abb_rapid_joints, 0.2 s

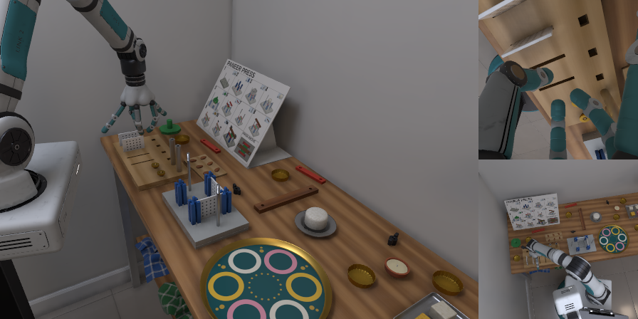R joints -61 26 106 -1 48 123, 317 454 940, 2 0 -100, 47 -88 1, 29, tips 0 -23 147, 110 -35 132, 13 18 147, -13 18 147, -111 -36 131. Torso joints 665. Base. Camera 340 -638 1416, 24 84 -49, 96 -26 3
MoveAbsJ [-60.9,25.9,105.8,-1.3,47.7,123.4], vmax, fine, tool0;
g_MoveTo 29.1;
Set_thumb [0.0,-22.6,147.0];
Set_index [109.6,-35.4,132.2];
Set_middle [13.2,18.4,146.6];
Set_ring [-13.3,18.1,146.7];
Set_little [-111.1,-36.3,130.8];
Set_torso [665.1];
Set_base [0.0,0.0,0.0];

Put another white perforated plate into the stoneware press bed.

MoveAbsJ [-64.8,30.0,102.3,0.1,47.4,136.9], vmax, fine, tool0;
g_MoveTo 29.6;
Set_thumb [0.0,-23.4,147.0];
Set_index [114.0,-36.7,127.8];
Set_middle [13.9,18.4,147.2];
Set_ring [-13.8,17.8,146.7];
Set_little [-113.2,-37.1,128.6];
Set_base [0.0,-0.1,0.0];
